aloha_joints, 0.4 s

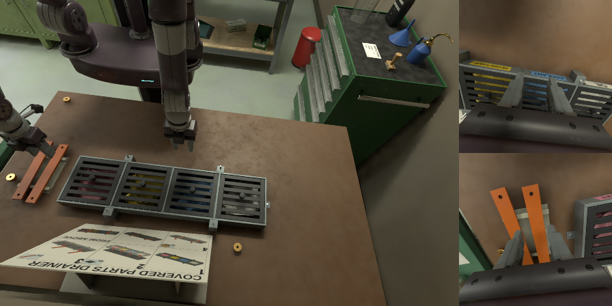R joints 11 18 54 86 0 23 -10, 401 -255 85, 0 0 -100, 3 100 0, 44. L joints 7 13 35 115 0 17 -8, 347 226 140, 0 0 -100, 0 100 0, 42. Torso joints 813. Base. Camera 776 365 812, -53 3 -85, -8 99 8
[0.129, 0.222, 0.609, 2.014, 0.001, 0.296, -0.135, 0.45, 0.194, 0.310, 0.940, 1.495, 0.002, 0.394, -0.169, 0.47, 0.813, 0.000, 0.000, 0.000]

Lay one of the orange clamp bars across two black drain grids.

[0.130, 0.222, 0.610, 2.014, 0.001, 0.295, -0.135, 0.45, 0.191, 0.423, 0.955, 1.417, 0.008, 0.336, -0.171, 0.44, 0.813, 0.000, 0.000, 0.000]
